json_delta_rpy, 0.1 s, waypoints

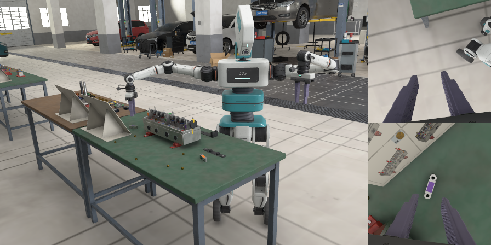R 93 -790 115, 0 1 -100, -100 -5 0, 44. L 345 337 271, 1 0 -100, -70 -71 0, 44. Base. Camera 2275 23 763, -93 -19 -30, -18 98 -5

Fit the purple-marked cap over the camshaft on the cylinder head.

{"right": {"position": {"x": -0.4, "y": -6.0, "z": -45.4}, "rotation": {"roll": -0.6, "pitch": 0.1, "yaw": -7.0}, "grip": 0.33}, "left": {"position": {"x": 0.0, "y": 0.8, "z": 0.0}, "rotation": {"roll": 0.4, "pitch": -0.1, "yaw": 0.2}}}
